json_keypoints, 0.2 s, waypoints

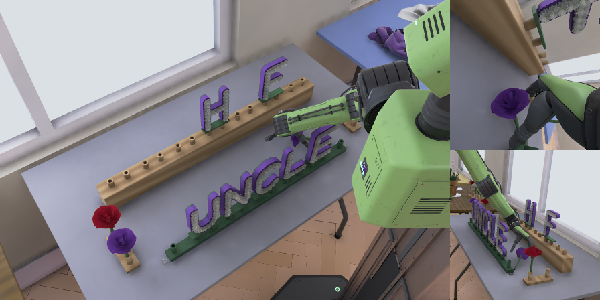R 98 -567 818, -60 1 -80, -5 -100 3, 96, tips 15 -9 124, 21 102 126, 4 103 125, -12 104 122. Base. Camera 414 485 2055, -1 -62 -79, -100 1 1
{"arm": {"points": [169.6, -567.5, 914.2, 100.6, -508.9, 816.3, 94.8, -624.7, 819.8], "thumb": [14.7, -9.3, 123.8], "index": [21.0, 101.6, 125.6], "middle": [3.9, 103.4, 125.3], "ring": [-12.4, 104.2, 121.8]}, "base": [0.0, 0.0, 0.000]}

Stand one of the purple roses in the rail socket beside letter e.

{"arm": {"points": [172.3, -568.4, 912.4, 102.4, -509.2, 815.6, 96.7, -624.7, 818.3], "thumb": [14.8, -9.2, 123.8], "index": [21.0, 103.6, 125.5], "middle": [3.9, 103.0, 125.6], "ring": [-13.0, 104.1, 121.4]}}
